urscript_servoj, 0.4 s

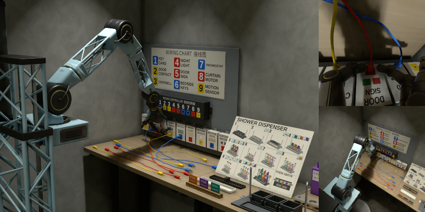R joints -2 49 7 99 22 6 -105, 862 124 72, 43 16 -89, -2 98 17, 23, tips 0 -25 158, 30 125 157, 0 22 160, -30 125 157. Torso joints 511. Base. Camera -884 -1632 700, 69 70 -18, 71 -70 0
servoj([-0.0307, 0.8610, 0.1137, 1.7218, 0.3819, 0.1124, -1.8342])
rq_move(216)
set_thumb([0.000, -0.025, 0.158])
set_index([0.030, 0.125, 0.157])
set_middle([0.000, 0.022, 0.160])
set_ring([-0.030, 0.125, 0.157])
set_torso([0.511])
set_base([0.000, 0.000, 0.0000])

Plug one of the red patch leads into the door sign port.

servoj([0.0312, 0.7874, 0.1769, 1.8116, 0.3325, 0.1216, -1.8858])
set_index([0.030, 0.124, 0.157])
set_ring([-0.030, 0.124, 0.158])
